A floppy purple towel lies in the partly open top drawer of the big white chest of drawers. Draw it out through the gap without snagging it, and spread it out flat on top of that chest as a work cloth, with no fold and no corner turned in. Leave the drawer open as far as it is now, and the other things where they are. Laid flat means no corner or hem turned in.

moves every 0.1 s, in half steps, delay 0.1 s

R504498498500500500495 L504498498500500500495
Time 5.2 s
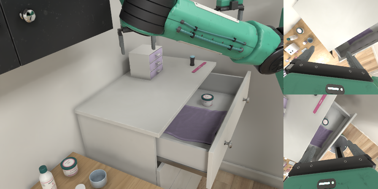C528 R597578545500600500597500525110e691530543 L490577479501600501597499525110e502523385

R502510496500504500500 L512508498500504500500
R498526490500512500487 L526526499500512498492
R493546486500522500500 L542546500500522496500
R489564482500528500491 L554562502500528496491
R487574479500532500500 L562572501500532494500
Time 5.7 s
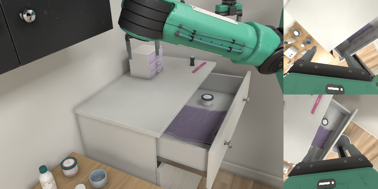C528 R595588542500600500599500511088e689533544 L498587479503600500599497510088e500527386

R487578477500534502491 L566576501498534494491
R487580479502534502500 L568578499498534494500
R487580479500536500491 L568578501500536494491
R487578479500536500500e472526499 L568576501500534494500
R487578477500534500493e472530499 L568578501500534494493
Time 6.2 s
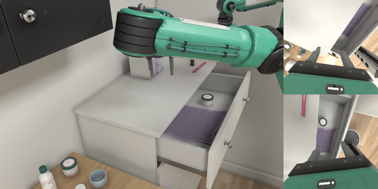C528 R591610537500600500597500477070e683542545 L516609480508600497597491478070e494539391

R489578478502530502500e476536501 L568576501500532496500
R489578480500528502495e472538499 L568576501502528498495
R491574484500526500500e472538497 L570574501502526498500
R493572486500524500500 L572572499502524500500
R496570488500516502500 L572570499502516504500
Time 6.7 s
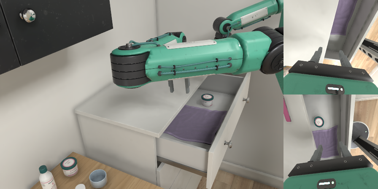C528 R587631532500600500588500453058e677551544 L535630480509599495588489453058e488568400

R498564492500510502500 L574566499504510508500
R502560496 L574562499506504510500
R502554498502502500497 L570556499506502510497
R504542498502500500497 L558544498506500508497
R502530498 L542532498504500506500
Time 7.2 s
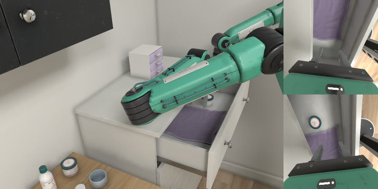C528 R587647531500600500586500449055e674561544 L553647480502600499586498449055e494600409

R502516498 L524518497
L510506500
hold
hold
hold
hold
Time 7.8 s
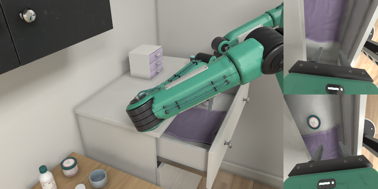C528 R587650531500600500586500449055e674562544 L556650480500600500586499449055e495604411

R504498500
L504496496
R504496498
hold
hold
R504504498 L502502500
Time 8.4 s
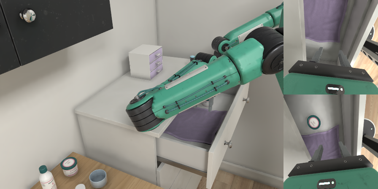C528 R587649531500600500586500449055e674562544 L556649479500600500586499449055e495604411

R504526500 L502524500
R502552500 L502552500
R500578500 L504578502
R502596500 L502594502
R502602500 L502602502
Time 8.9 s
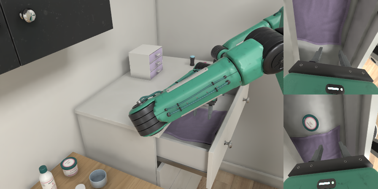C528 R587666531500600500586500449055e672572543 L556666480500600499586499449055e498609408

R502598500 L502598502
R502580498 L504580502
R502562498 L504560502
R504542500 L502540500
R502530500 L502530498
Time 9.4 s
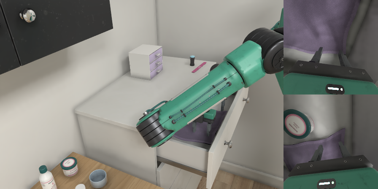C528 R587686531500600500586500449055e669586540 L556686480500600499586500448055e503617406

R502524498 L502524500
R502524498 L502524500
R502524500 L502524500
R502524498500500500500e490512490 L502522500
L502514500
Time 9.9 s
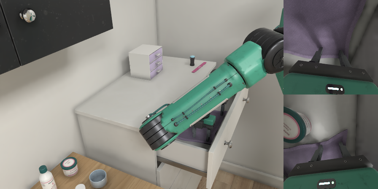C528 R587691531500600501586501449055e667589538 L556692480500600500586500448055e505619406

R504522498
hold
hold
R504514498498500500490 L502508500500500500490
R504506498498500500490 L502504500500500500490
R504504500500500500490 L502504500502500500490
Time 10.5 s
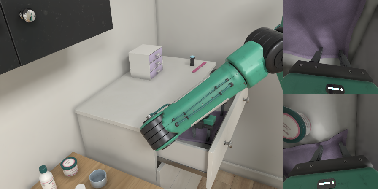C528 R587691531500600500586500449046e667588538 L556692481501600499586499448045e504620406

R504506500500500500490 L502506498502500502490
R504506498500500500490 L502504496500500502490
R504504498500500500490 L502504496500500500490
R504506500500500500490 L502506498500500500490
R504506500500500500490 L500506498500500500490
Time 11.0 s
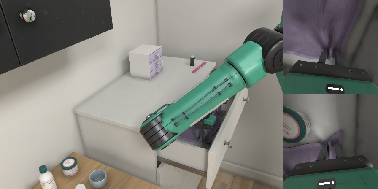C528 R587691531499600500586501449021e667588538 L556692481500600500586500448024e504619406

R504506500500500498490 L502506498500498500490
R504504500500500498492 L500504498498498500492
R502504500500502500494 L502504498498500500493
R502506500500502500495
hold
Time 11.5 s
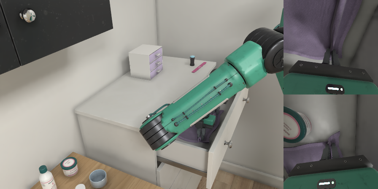C528 R587691532500600500586500448009e667588538 L556692481500600500586500449008e504619406

hold
R504506498
R504492498 L502492496
R504468500 L502468496
R504446500 L502444498
R502432498 L502432498
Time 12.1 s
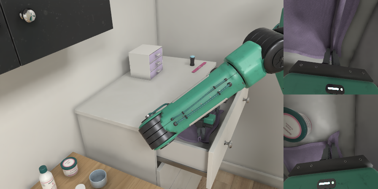C528 R587685532500600500586500448008e668584540 L556686481500600500586499449007e503617406

R504422498 L502424496
R502410498 L502412496
R502400500 L502400498
R500392500500500502500 L500394498498500498500
R498392502502500504500 L498394498496500494500
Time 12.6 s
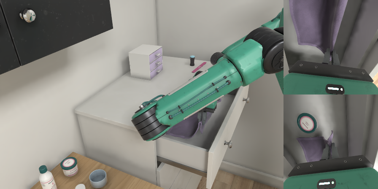C528 R587663532500600500586500448008e673569544 L556664481501600500586499449007e497608409

R496392502502500504500 L496394500494500490500
R496392502502500504500 L494394500489500486500
R494390504504500506500e510434500 L494394500489500484500
R494392504504500506500 L492394502489500484500e483458521
R492392504504500506500 L492394502489500484500e481448523
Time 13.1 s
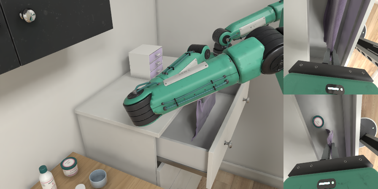C528 R585631533495600503585506448008e677551544 L554632482514599492585484449007e492596414

R492394506504500508500 L490394504491500486500e483444523
R490392508504500510500 L488394506494500490500e485442525
R488394508506500510500 L488394506496500494500e487442527
R484394509508500512500 L484394507498500496500e491444526
R477398513509500514500 L476398511e493446524
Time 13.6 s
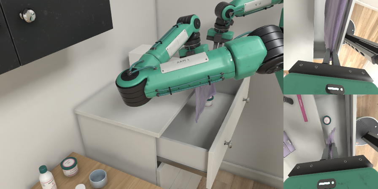C528 R581602535486599509584516449008e681536542 L550603484522597487583475450007e488580420

R467404521511500518500 L465406519500500502500e493450522
R451424530511502522500 L447424530502502504500e497460522
R436450539513502525500 L432448541502504506500e497470514
R426474545515502529500 L420470547504504508500e498472510
R422490547515504529500 L416488549506504510500e500482512
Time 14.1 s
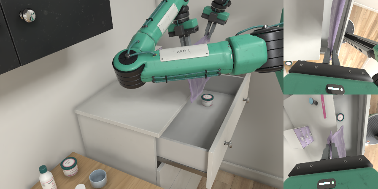C528 R568585543469593518579536451008e678530540 L537586492519597488583478448007e487569424

R422500547515504527500 L416498549506504512500e498488508
R422506545515504527500 L416504551506504512500e501492516
R422508547513504529500 L414506552506504512500
R422510547513502529500 L414508552506504510500e501498520
R422510545515504529500 L416510551506504510500e501492520
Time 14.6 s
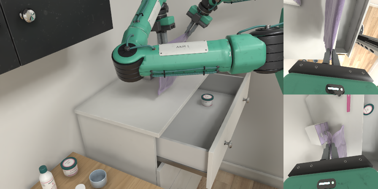C528 R546585556448580530565560454007e668538538 L513586507511599493582488444007e487567427

R424508545515504527500 L416508551506504512500
R428508543513504525500 L420506547506504512500
R436508539513504525500 L428506543506504510500
R451506530511502522500 L443506534506502510500
R469502519509500514500 L463504524504502508500
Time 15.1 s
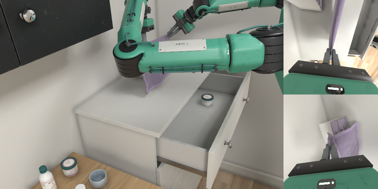C528 R526587568433562540548578460007e656547534 L491589520503600498581496441007e488566434

R484502509504502508500 L481500513
hold
hold
hold
hold
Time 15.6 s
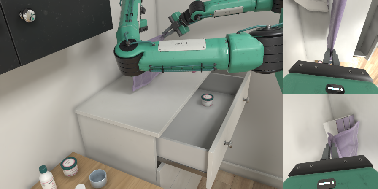C528 R522588570430558542544581462007e654549533 L487589522501600500580499441007e488566435

hold
hold
R504498498 L502498498
hold
hold
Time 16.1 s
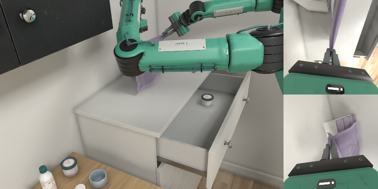C528 R522588570430558542544581462007e654549533 L487589522500600500580499441007e488567435

R504498500
hold
hold
hold
hold
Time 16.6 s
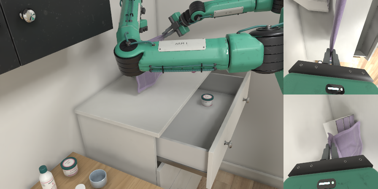C528 R522588570430558542544581462007e654549533 L487589522500600500580499441007e488567435

hold
hold
hold
hold
hold
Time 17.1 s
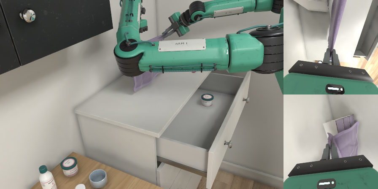C528 R522588570430558542544581462007e654549533 L487589522500600500580499441007e488567435

hold
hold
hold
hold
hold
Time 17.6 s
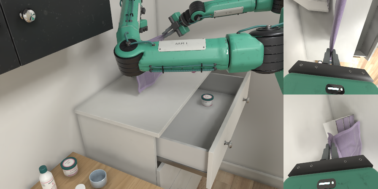C528 R522588570430558542544581462007e654549533 L487589522500600500580499441007e488567435

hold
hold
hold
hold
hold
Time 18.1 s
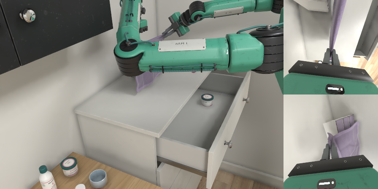C528 R522588570430558542544581462007e654549533 L487589522500600500580499441007e488567435

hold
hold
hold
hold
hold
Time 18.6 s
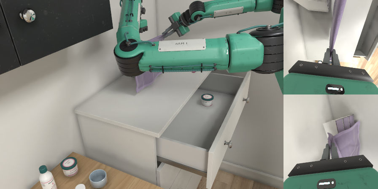C528 R522588570430558542544581462007e654549533 L487589522500600500580499441007e488567435

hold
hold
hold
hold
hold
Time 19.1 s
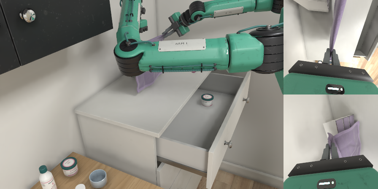C528 R522588570430558542544581462007e654549533 L487589522500600500580499441007e488567435

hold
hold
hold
R521510485498500496500 L521510485
R541524470496500492500 L539524472
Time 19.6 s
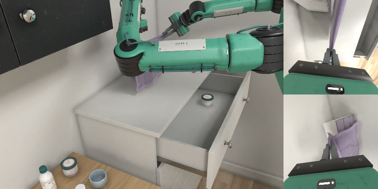C528 R524589569431559541545580461007e655548534 L488590522500600500580499441007e488567434

R553530464494500488500 L551530464
R554532462491500486500 L554532462
R552536462491500486500 L552538462
R551540464491500486500 L550540462
R550546462491500484500 L550544462
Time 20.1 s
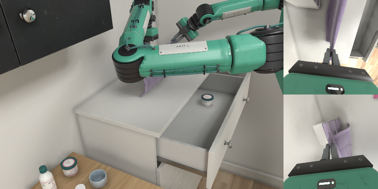C528 R536598560437569537553572457007e664547539 L500599513500600500580500441007e487568423

R552550462489500482500 L552550462
R554554462489500480500 L554556462
R554560462489500480500 L554560462
R554564460487500481500 L554562462
R554562462487500481500 L552562462
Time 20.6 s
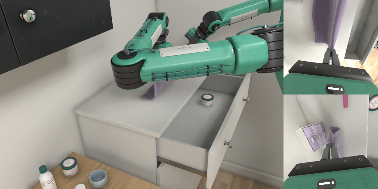C528 R549614550450581530564558450007e669549541 L514615503500600500581500441007e487569413

R553560464489500480500 L552560462
R547556466489500480500e500516502 L551558464
R539548470489500482500e498512500 L543552468
R533538475491498484500 L537546472502500500500
R529532479493498486500 L535544475
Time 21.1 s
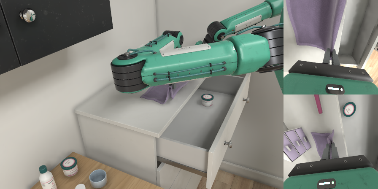C528 R561629541464591521573542445007e670553542 L526631493500600500581500441007e487570409

R525528481493498486500 L535542477
R521524483493498486500 L533540477
R517522485494498488500 L529538479500500500505
R514516489496498492500 L519526485
R508508494498500494500 L512514492500502500519
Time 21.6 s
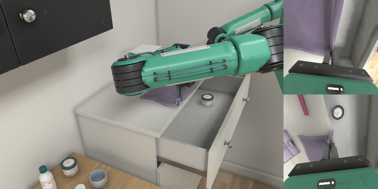C528 R566636537474595515578530445007e669556542 L534642487500600500581500441012e487572409

R506502496
R504500498 L504500498500500500500
hold
L502498500500500500516
L502494500500498500500
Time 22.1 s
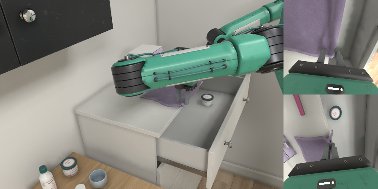C528 R567637537476596515578528445007e669556542 L535644487500600500580500440047e487572409

R502500498 L500486502500494500507
L494468506500486500500
L490450508500480500506
L492448508500480500500
L494456508500482500500
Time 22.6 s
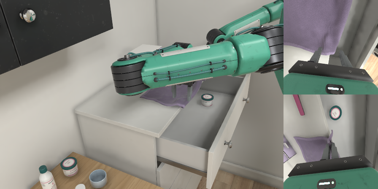C528 R567638537476596515578528445007e669556542 L533636489500600500587500450060e487570409

L496474504
hold
hold
hold
L495500518500486502505
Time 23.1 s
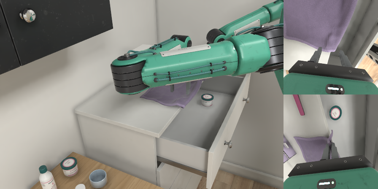C528 R567638537476596515578528445007e669556542 L532632490500600500590500456061e487570409

L486502539500472502511e498510538
L480504551500466500500
L478502555502466500506
L480504553502464500500
L480502553500464500505
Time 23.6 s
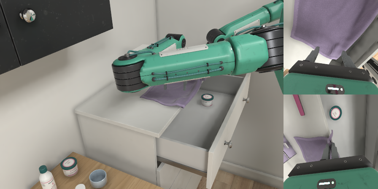C528 R567638537476596515578528445007e668556542 L527633503500600500599500484077e487574419

R504496498 L480502553500464502500
L480504553502464502506
L480504553502466500500
L480502553500466500506
L480502553500464502500
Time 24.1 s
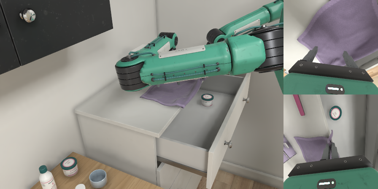C528 R567637537476596515578528445007e669556542 L520635519500600499598500521094e488578431

L480504551502464502506
L480506549502464500500
R504498498498500500500 L482508549502466500504
R504498498498500498500 L484512545500466502500e510510540
R506498496498502496500 L488520539500466502500e509508536
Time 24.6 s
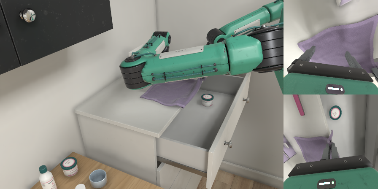C528 R567637537476596514578528444007e669556542 L515638532500600500587500549104e491582442

R508496494496502496500 L493532522502470500500
R510498494494502494500 L498540506502476500500
R512508492494502490500 L502536498502486500500
R512516492494502490500 L504528498
R510512496 L502514500500498502500
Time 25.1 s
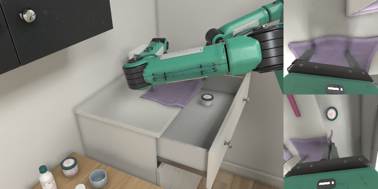C528 R569640535483598510579519441007e667558542 L514647535500600501576499565104e492585444

R506502498 L502506498
R504500500500500498500
hold
R500498498
hold
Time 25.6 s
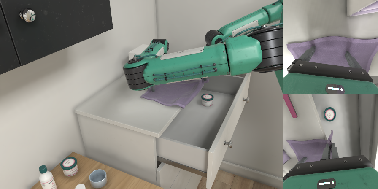C528 R569640535484598510579519441007e667558541 L514647535500600501576499565104e492585444

hold
R506498498500500500514
R510500496500500500534 L502506498
R512500496
R510498496500500500517 L502506496
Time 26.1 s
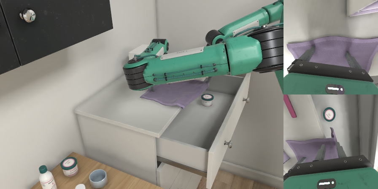C528 R571640534484598510579519442051e668558542 L514647535500600501576500565104e492585444

R508492496 L496506490
R506486496498500498510 L487506481
R504474498496500494500 L472506463498498500500
R500464498496500492511 L458506450
R498458498496500490500 L452506442498496500500
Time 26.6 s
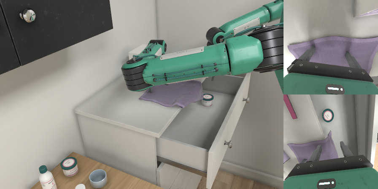C528 R572635534487599508579515441075e668555542 L509647529500600501575499566104e490583437

R498458498494500490511 L451506440
R500456500494500490500 L451506440498496502500
R502456502496500490509 L452506442
R500460500496500492500 L448506448498496500500
R500464498496500492505 L440506454
